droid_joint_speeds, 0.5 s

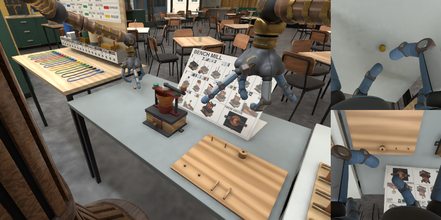R joints 79 79 -99 129 75 -90 6, 499 -368 1048, 0 0 -100, 71 71 0, 45, tips 0 -32 163, 146 0 158, 0 32 163, -143 0 160. L joints 60 72 -110 76 77 -67 -3, 694 476 832, 0 -1 -100, -90 43 0, 28, tips 0 24 163, 146 0 157, 0 -24 163, -146 0 157. Torso joints 460. Base. Camera -72 -517 1343, 64 57 -52, 67 -74 0

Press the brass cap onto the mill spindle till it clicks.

[0.00, 0.00, 0.00, 0.00, 0.00, 0.00, 0.00, 0.77, 0.000, 0.000, 0.000, 0.000, 0.000, 0.000, 0.000, 0.000, 0.000, 0.000, 0.000, 0.000, -0.01, -0.03, 0.00, -0.04, -0.01, 0.02, -0.02, 0.86, 0.000, 0.000, 0.000, 0.000, 0.000, 0.000, 0.000, 0.000, 0.000, 0.000, 0.000, 0.000, -0.001, 0.000, 0.000, 0.000]
